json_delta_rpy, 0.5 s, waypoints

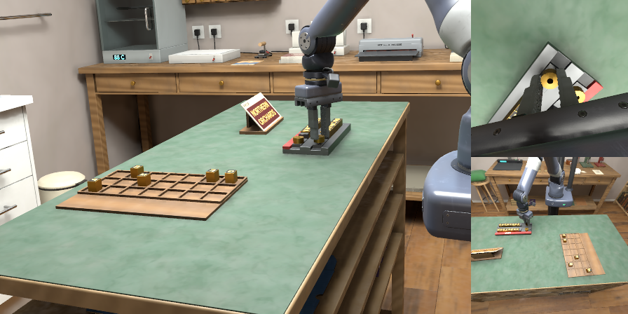R 474 -237 908, -1 2 -100, 50 86 1, 23. Base. Camera 13 1096 1243, 45 -86 -26, -89 -45 -6

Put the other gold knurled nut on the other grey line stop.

{"arm": {"position": {"x": 3.5, "y": -3.1, "z": 0.1}, "rotation": {"roll": -1.0, "pitch": -0.5, "yaw": -60.0}, "grip": 0.00}, "base": {"forward": -0.1, "left": 0.0, "turn_left": 0.0}}
